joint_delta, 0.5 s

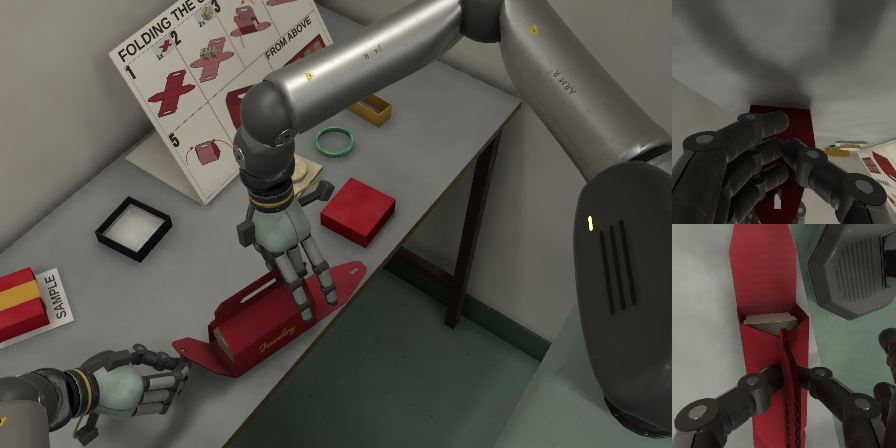R joints 111 27 -121 95 -65 27 -8, 530 -135 113, -15 11 -98, -95 25 17, 0, tips 0 -8 142, 23 78 145, 0 7 144, -23 79 145. L joints 86 32 -110 71 -36 49 -49, 589 50 63, -21 -77 -60, 96 -27 0, 0, tips 0 7 145, 23 -6 146, 0 -7 147, -23 -2 146. Torso joints 714. Base. Camera 101 373 1089, 34 -51 -79, -83 -55 0

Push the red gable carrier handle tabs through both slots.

R498469491482481503504500t500521487i500501500m500472484r500500500 L497497511515500483513500t500498499i500499500m500503499r500500500 B500500500
